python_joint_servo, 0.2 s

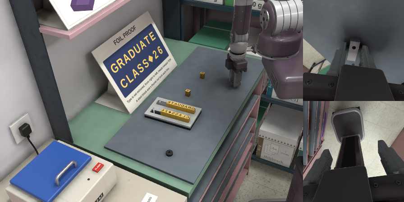R joints -27 0 22 142 0 16 27, 237 -98 1152, 0 0 -100, 0 -100 0, 94. L joints 9 42 59 76 -5 3 102, 364 240 895, 0 0 -100, 96 28 0, 30. Torso joints 909. Base. Camera -892 524 1783, 79 6 -61, 2 -100 -7
right.servo_j([-0.473, -0.008, 0.379, 2.485, -0.001, 0.287, 0.474])
right.gripper.move(0.094)
left.servo_j([0.161, 0.731, 1.027, 1.322, -0.083, 0.059, 1.779])
left.gripper.move(0.030)
torso.move(0.909)
base.move(0.000, 0.000, 0.000)

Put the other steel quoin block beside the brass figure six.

left.servo_j([0.161, 0.731, 1.027, 1.323, -0.081, 0.059, 1.778])
left.gripper.move(0.000)
